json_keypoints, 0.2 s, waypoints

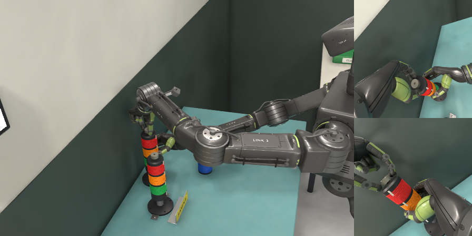R 664 218 937, 34 92 -20, 94 -34 0, 50, tips 16 15 124, 21 79 125, 4 80 125, -12 79 122, -28 88 110. L 667 220 1040, 0 1 -100, -85 53 1, 32, tips 15 -23 124, 24 -71 126, 7 -70 125, -10 -41 59, -22 -40 53. Base. Camera -76 1110 1798, 48 -70 -53, -85 -53 -6
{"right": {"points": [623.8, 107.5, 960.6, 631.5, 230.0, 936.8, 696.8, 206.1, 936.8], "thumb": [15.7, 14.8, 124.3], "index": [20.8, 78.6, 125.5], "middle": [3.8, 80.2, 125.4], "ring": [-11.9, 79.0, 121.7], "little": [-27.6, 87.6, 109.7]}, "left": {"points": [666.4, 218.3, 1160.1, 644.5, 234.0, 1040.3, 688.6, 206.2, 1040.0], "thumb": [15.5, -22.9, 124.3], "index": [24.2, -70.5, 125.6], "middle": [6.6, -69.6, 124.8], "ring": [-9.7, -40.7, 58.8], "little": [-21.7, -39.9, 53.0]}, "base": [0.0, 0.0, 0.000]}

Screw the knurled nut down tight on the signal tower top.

{"right": {"points": [624.5, 106.9, 961.3, 638.7, 226.7, 936.8, 690.6, 207.9, 936.9], "thumb": [18.0, 54.7, 111.3], "index": [20.0, 56.8, 120.5], "middle": [3.9, 67.3, 122.3], "ring": [-12.0, 72.4, 121.0], "little": [-27.6, 88.1, 109.6]}, "left": {"points": [666.4, 218.4, 1160.2, 639.7, 224.0, 1040.2, 693.2, 213.4, 1040.2], "thumb": [15.5, -21.9, 124.3], "index": [24.2, -71.7, 125.9], "middle": [6.5, -70.6, 125.1], "ring": [-9.8, -40.5, 62.1], "little": [-21.6, -39.5, 56.0]}, "base": [-0.2, 0.2, 0.000]}
